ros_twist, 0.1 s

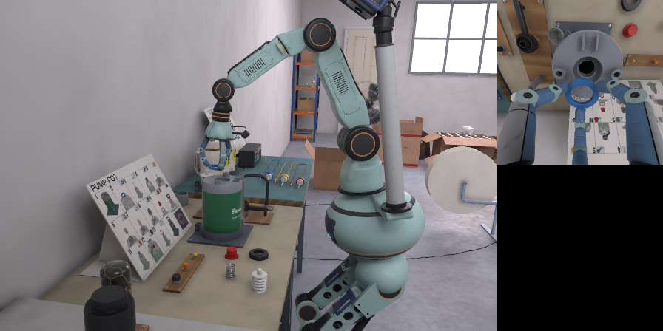R 445 25 251, 9 0 -100, 63 78 6, 50, tips 0 -31 147, 32 18 147, -28 16 147. Base. Camera 318 1403 582, 1 -97 -24, -100 -2 2

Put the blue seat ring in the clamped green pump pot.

twist: {linear: {x: -0.050, y: 0.046, z: -0.076}, angular: {x: 0.00, y: 0.20, z: -0.09}}
gripper: {position: 0.035}
thumb: {thumb_x: 0.000, thumb_y: 0.000, thumb_z: 0.000}
index: {index_x: 0.000, index_y: 0.000, index_z: 0.000}
middle: {middle_x: 0.000, middle_y: 0.000, middle_z: 0.000}
cmd_vel: {linear: {x: 0.000, y: 0.000}, angular: {z: 0.00}}
